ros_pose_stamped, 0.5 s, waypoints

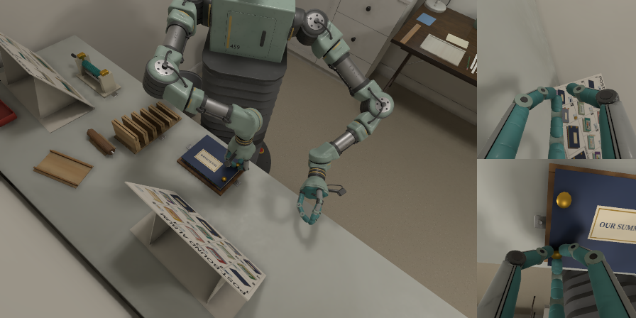R 447 36 51, -1 0 -100, -83 -55 0, 12, tips 0 -14 146, 13 5 146, -12 8 146. L 643 285 89, 98 -17 -8, 11 16 98, 12, tips 0 27 147, 8 -4 147, -5 -3 145. Base. Camera 1060 -15 968, -57 4 -82, -10 99 12
right_pose: {position: {x: 0.4474, y: 0.0361, z: 0.0513}, orientation: {x: -0.882, y: 0.472, z: 0.003, w: 0.000}}
right_gripper: {position: 0.0125}
right_thumb: {thumb_x: 0.0000, thumb_y: -0.0141, thumb_z: 0.1458}
right_index: {index_x: 0.0134, index_y: 0.0053, index_z: 0.1463}
right_middle: {middle_x: -0.0118, middle_y: 0.0079, middle_z: 0.1462}
left_pose: {position: {x: 0.6428, y: 0.2851, z: 0.0893}, orientation: {x: 0.520, y: 0.520, z: 0.388, w: 0.555}}
left_gripper: {position: 0.0120}
left_thumb: {thumb_x: 0.0000, thumb_y: 0.0266, thumb_z: 0.1465}
left_index: {index_x: 0.0084, index_y: -0.0044, index_z: 0.1471}
left_middle: {middle_x: -0.0053, middle_y: -0.0026, middle_z: 0.1449}
base: {forward: 0.0000, left: 0.0000, turn_left: 0.000}

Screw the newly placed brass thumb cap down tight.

right_pose: {position: {x: 0.4471, y: 0.0367, z: 0.0521}, orientation: {x: -0.764, y: 0.645, z: 0.004, w: 0.000}}
right_gripper: {position: 0.0003}
right_thumb: {thumb_x: 0.0000, thumb_y: -0.0057, thumb_z: 0.1418}
right_index: {index_x: -0.0022, index_y: 0.0024, index_z: 0.1382}
right_middle: {middle_x: -0.0024, middle_y: -0.0025, middle_z: 0.1391}
left_pose: {position: {x: 0.6427, y: 0.2848, z: 0.0895}, orientation: {x: 0.520, y: 0.520, z: 0.389, w: 0.555}}
left_gripper: {position: 0.0100}
left_index: {index_x: 0.0068, index_y: -0.0044, index_z: 0.1466}
left_middle: {middle_x: -0.0040, middle_y: -0.0024, middle_z: 0.1444}
base: {forward: -0.0004, left: -0.0001, turn_left: 0.000}
